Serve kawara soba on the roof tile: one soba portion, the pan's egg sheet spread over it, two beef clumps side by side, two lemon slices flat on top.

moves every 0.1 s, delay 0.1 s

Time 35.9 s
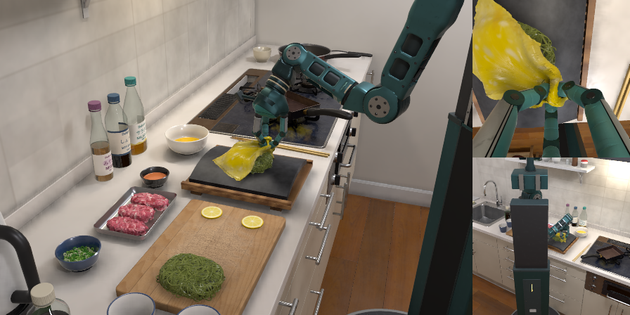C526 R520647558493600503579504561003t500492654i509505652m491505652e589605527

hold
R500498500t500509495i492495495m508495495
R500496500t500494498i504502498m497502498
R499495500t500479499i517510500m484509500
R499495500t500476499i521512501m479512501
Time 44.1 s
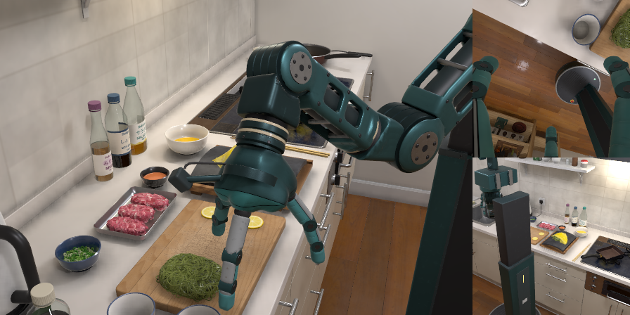C526 R502604381500600499544501590148t500416653i573542653m427542653e559580422

B514500445
B517500437
R500499502 B518499430
B520499423
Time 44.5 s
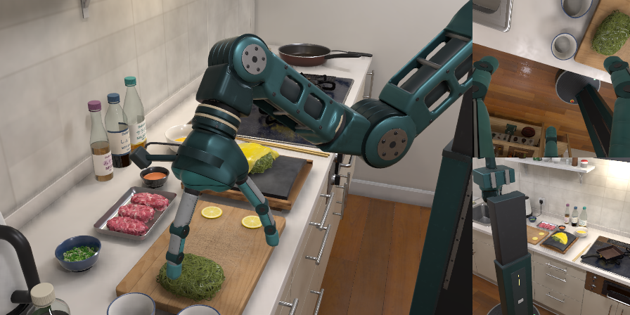C526 R486604396500600499557501582148t500416653i573542653m427542653e549580429

B521499418
R499501500 B523499415
B523498411
R500500501 B523498409
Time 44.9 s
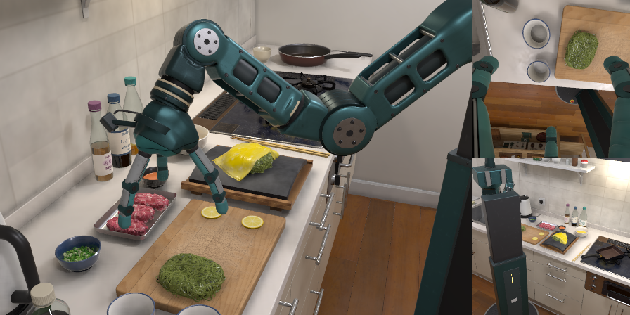C526 R469604423500600499574501567148t500416653i573542653m427542653e537580441

R500499501500501500500 B523498410
R501499501 B523498413
B522498415
B521498419
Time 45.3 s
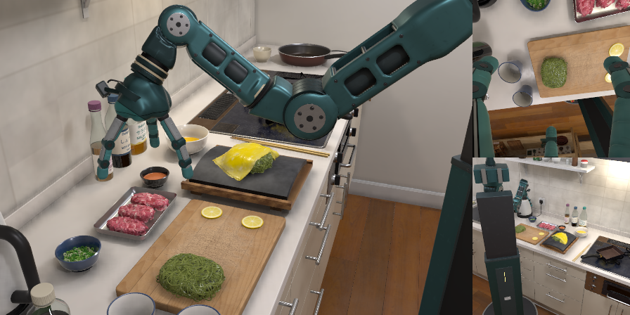C526 R457604456500600499589501546148t500416653i573542653m427542653e528580457

B520498425
B518499432
R500500500 B516499439
B514499448
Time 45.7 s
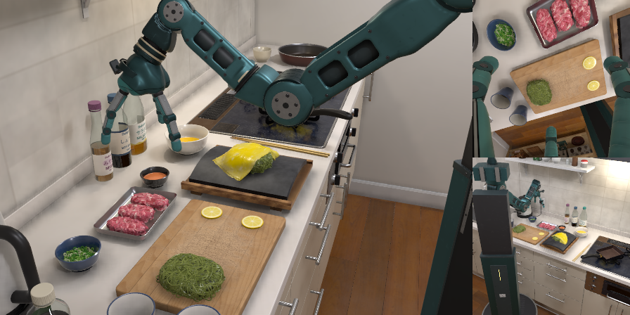C526 R454604485500600499596501527148t500416653i573542653m427542653e524580470

B512499457
R500499498 B509499467
B506500476
R501500498501499500500 B504500487
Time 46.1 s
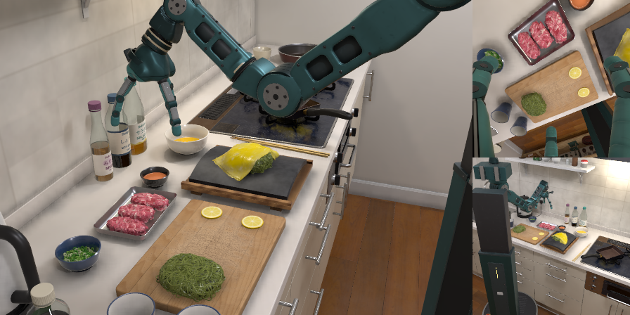C526 R455604502499600499599501516148t500416653i573542653m427542653e522580478

R501500499
hold
hold
R500501500 B500500500
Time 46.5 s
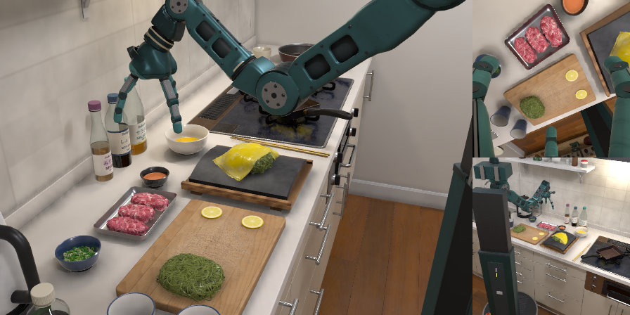C526 R455604504499600500599500515148t500416653i573542653m427542653e522580478

R500506500e500506500
R500513500e500513500
R500520500e500520500
R500524500e501523500
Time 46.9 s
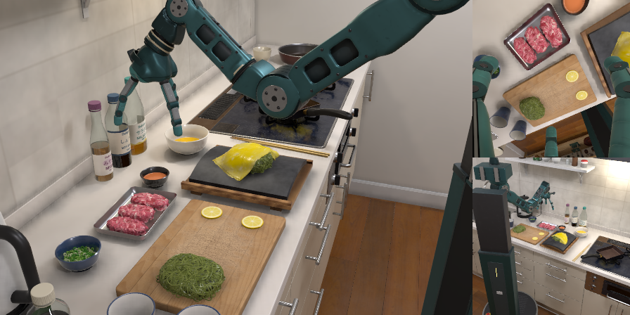C526 R455608504500600500599500515148t500416653i573542653m427542653e522585478

R500528500e502525499
R500526500e501524499
R501523500e500523500
R501522500e500523500
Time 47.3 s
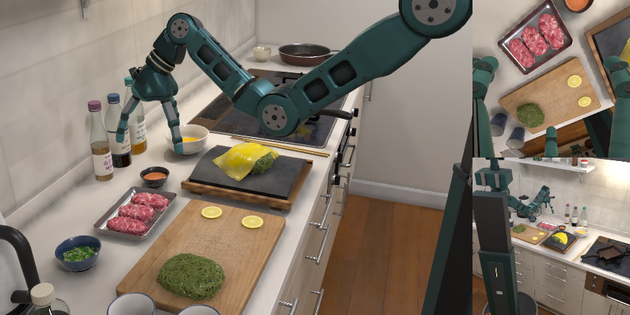C526 R455618504499600500599500515148t500416653i573542653m427542653e523595478

R500522500e500523500
R500523500e500523500
R500522500e500522500
R500522500e500522500
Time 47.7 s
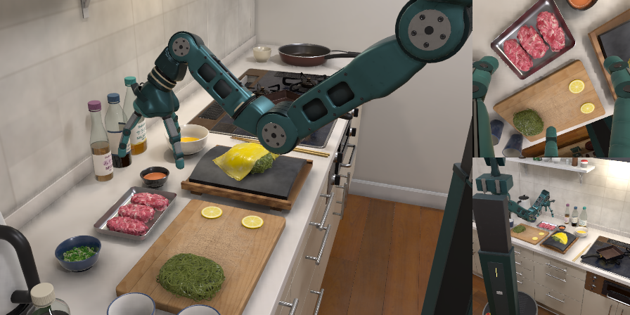C526 R455626504499600500599501515148t500416653i573542653m427542653e523602478

R500522500e500522500
R500521499e500522500
R500519499e499521500
R500513500e498518501
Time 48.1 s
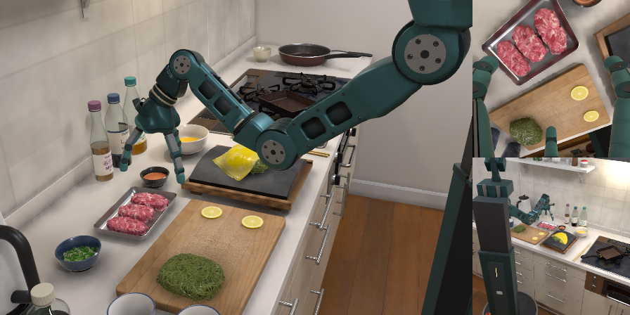C526 R455637504499600500599500515148t500416653i573542653m427542653e523613478

R500506500
hold
hold
hold
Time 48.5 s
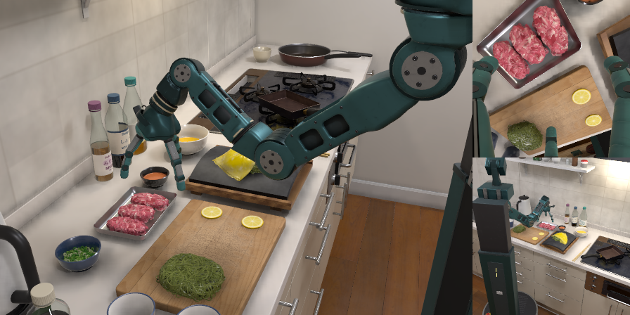C526 R455639504499600500599501515148t500416653i573542653m427542653e522615478

R500501500
R499501500t500502500i498499500m502499500
R490506499500499500500t500508500i493496500m507496500
R479511498500498500500t500512500i490494500m510494500
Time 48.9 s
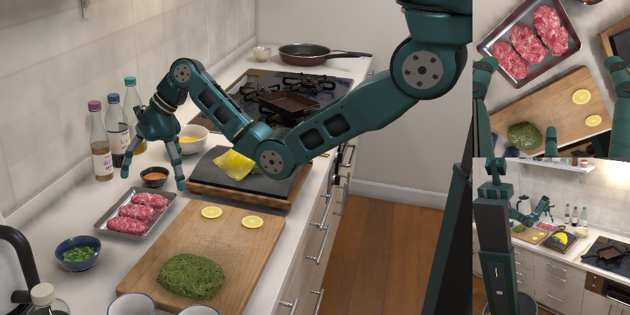C526 R455639504499600500599500515148t500417653i571541653m429541653e522615478

R468518496500496499500t500511499i491495499m509495499
R462522495500495500500t500508499i492495499m508495499
R465521495500496500500t500505500i491495500m509495500
R475515496500498501500t500505500i490494500m510494500
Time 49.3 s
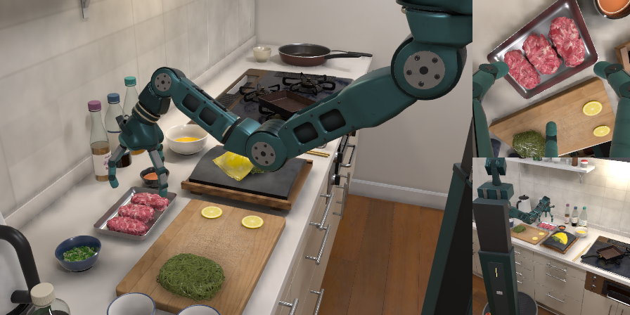C526 R444646502501600500598499520123t500430652i560535653m440535653e516609478

R487508498t500506500i490494500m510494500
Rt500507500i490494500m510494500
Rt500508500i490494500m510494500
R500500500t500508500i490494500m509495500
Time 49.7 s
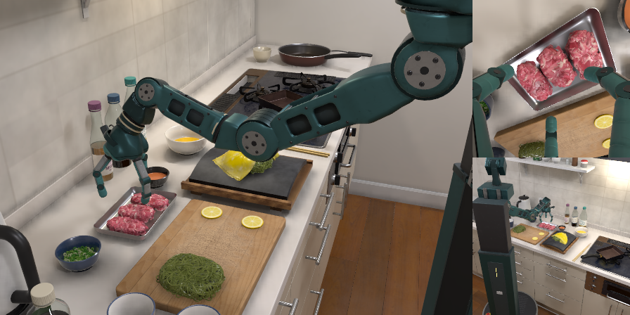C526 R437650501500600500598500522097t500439652i547527653m453527653e513605478

Rt500509500i496498500m504498500
Rt500509500i497498500m504498500
Rt500509500
Rt500505500
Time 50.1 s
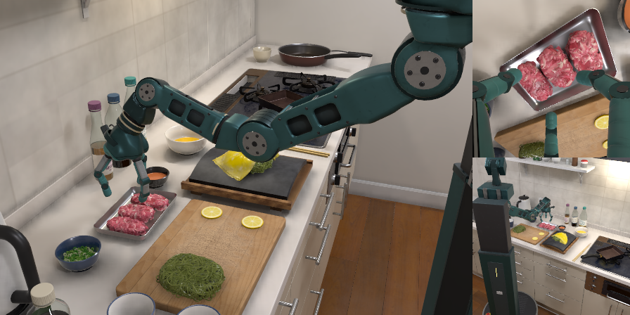C526 R437650501500600500598500522079t500450652i540523653m460523653e513605478

Rt500501500i498499500m502499500
R500502501500499500500t500501500m501499499
R500506501t500503499i496498499m504498499
R500509502500498500500t500511498i487492497m513493497
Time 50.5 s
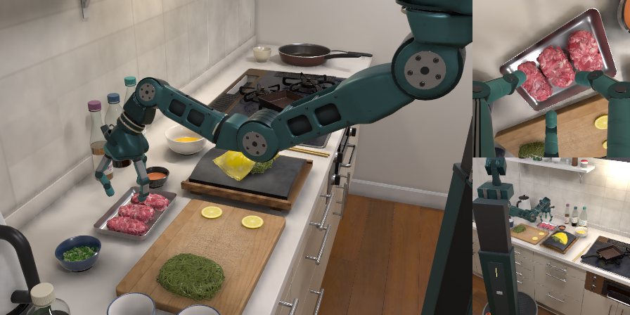C526 R437650501500600500597500522073t500454652i538522653m462522652e513605478

R501511502t500503499i500500499m500500499
R500512503500498500500t500499500
R500516502
R500519502500499500500
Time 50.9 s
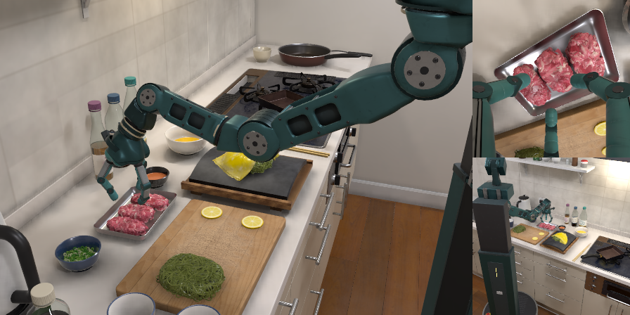C526 R437655502500600500597500525067t500458651i536521651m465520651e513605478

R500522501
R500521501500499501500
R500518500
R500515500
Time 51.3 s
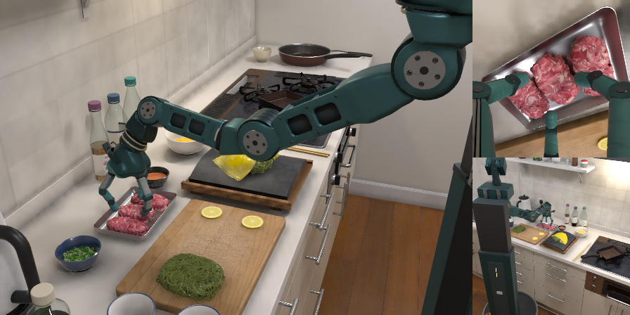C526 R437664503500600500597500526070t500457651i537522651m463521651e513605479

R500513500
R500511500
hold
R501506499500500499500
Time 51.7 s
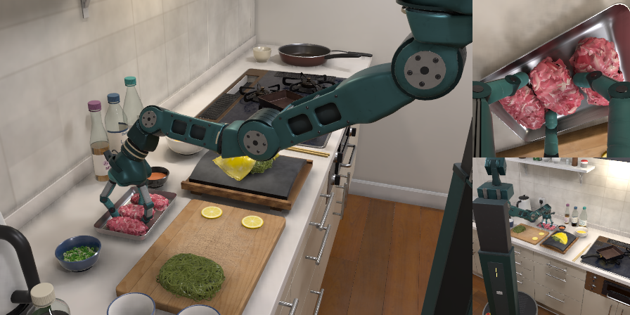C526 R437667503499600500597501526069t500457651i536521651m463521651e513604479

hold
hold
R501508500t500504495i497498494m504498494
R501510500t500508490i492496487m509495487
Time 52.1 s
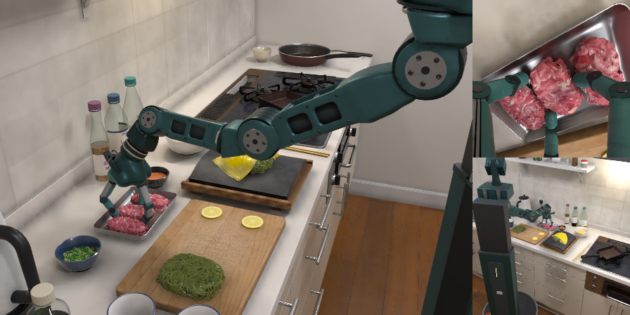C526 R437667503500600500597500526069t500457651i536521651m463521650e513604479

R501511500t500512486i491495487m510494487
R501510500t500511491i494497495m506497495
R500508500t500503501i499499502m501500502
R501506499t500500503i497498501m502499501
